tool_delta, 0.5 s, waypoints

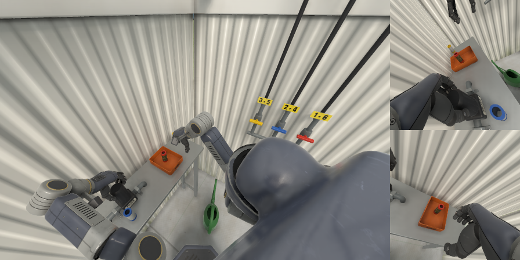R -65 498 422, 0 100 0, -69 0 72, 60, tips 15 9 124, 21 84 125, 4 84 125, -13 84 122, -28 87 109. L -339 575 242, 0 100 1, -31 1 -95, 53, tips 26 -13 124, 19 -82 125, 3 -80 126, -13 -74 122, -28 -77 110. Base. Camera 722, 0 68 74, 100 0 0

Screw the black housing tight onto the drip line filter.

R500500500t500500500i500500500m500501500r500500500l500500500 L508538426499500473534t491518500i502483500m501483500r500478500l500479496 B500500500
